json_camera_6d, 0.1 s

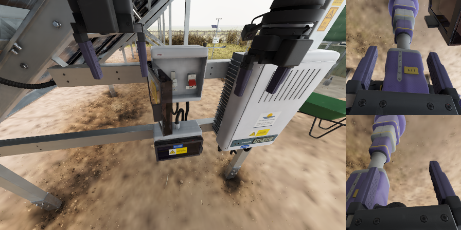R 177 -56 244, 0 80 59, 99 -10 13, 68. L -90 -79 201, 0 80 59, 99 -9 13, 68. Camera 1557, 0 -80 -60
{"right": {"position": [0.177, -0.056, 0.244], "rotation": [-0.162, -0.586, 0.794, 0.987, -0.095, 0.131], "gripper": 0.068}, "left": {"position": [-0.090, -0.079, 0.201], "rotation": [-0.161, -0.586, 0.794, 0.987, -0.095, 0.130], "gripper": 0.068}}

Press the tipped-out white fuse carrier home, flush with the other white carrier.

{"right": {"position": [0.174, -0.056, 0.248], "rotation": [-0.170, -0.606, 0.777, 0.985, -0.096, 0.140], "gripper": 0.068}, "left": {"position": [-0.091, -0.078, 0.201], "rotation": [-0.161, -0.586, 0.794, 0.987, -0.095, 0.129], "gripper": 0.068}}
